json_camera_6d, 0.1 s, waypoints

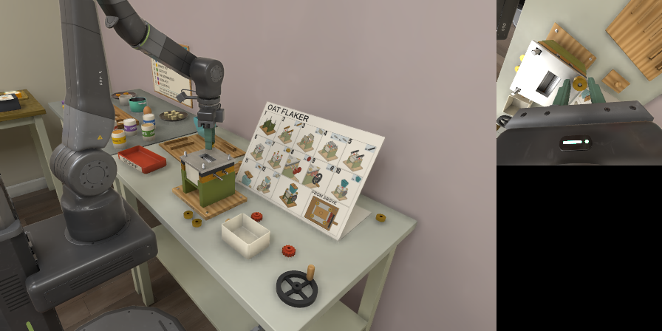R -123 -73 1004, -3 88 47, 10 -46 88, 34. Base. Camera 1431, 2 -88 -47
{"arm": {"position": [-0.123, -0.073, 1.004], "rotation": [-0.994, -0.074, 0.080, 0.105, -0.462, 0.881], "gripper": 0.034}, "base": [0.000, 0.000, 0.000]}

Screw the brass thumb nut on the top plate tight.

{"arm": {"position": [-0.123, -0.072, 1.003], "rotation": [-0.983, 0.061, -0.173, -0.181, -0.462, 0.868], "gripper": 0.034}, "base": [0.000, 0.000, 0.000]}
